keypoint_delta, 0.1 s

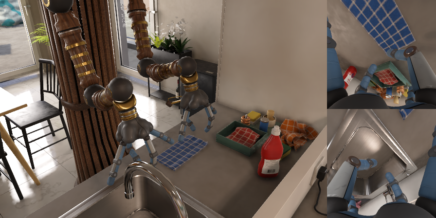R -82 647 777, 25 94 -22, 68 -33 -65, 41, tips 0 -30 179, 146 0 158, 0 30 179, -146 0 158. L 144 676 1051, 20 96 -19, -77 28 57, 48, tips 0 34 179, 146 0 158, 0 -34 179, -146 0 158. Base. Camera 1686, -1 48 88, 100 3 0

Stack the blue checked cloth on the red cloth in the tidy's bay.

R492498504487501498505501506t500499500i501500499m499500500r500500499 L494499495494499499497506517i500500500m500500500r500500500 B500500500
